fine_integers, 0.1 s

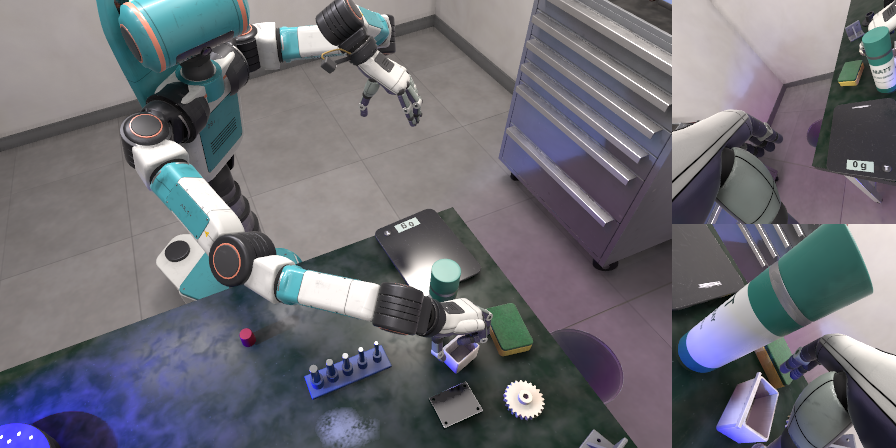R 787 -285 823, 28 -10 -95, 57 82 8, 80, tips 15 -1 122, 24 92 122, 6 96 123, -9 31 78, -18 32 70. L 517 63 1030, 0 0 -100, -100 0 0, 93, tips 15 10 122, 21 -103 119, 4 -105 123, -13 -106 119, -28 -102 98. Camera 803 -721 1660, -33 56 -76, 91 40 -9
78705,-28534,82289,8639,27012,-112,8040,1517,-112,12204,2380,9240,12181,627,9616,12289,-883,3138,7843,-1829,3185,7047,51697,6304,103042,22215,-22199,-16,9310,1501,969,12203,2124,-10342,11905,400,-10495,12289,-1254,-10559,11938,-2836,-10152,9841

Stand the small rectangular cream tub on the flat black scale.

78839,-28520,80616,8637,27017,-102,6350,1517,688,12204,2375,8017,12318,627,8716,12289,-912,3117,7757,-1762,3198,7055,51717,6274,103029,22224,-22193,-21,9310,1501,968,12203,2124,-10342,11905,400,-10495,12289,-1254,-10559,11938,-2836,-10152,9841
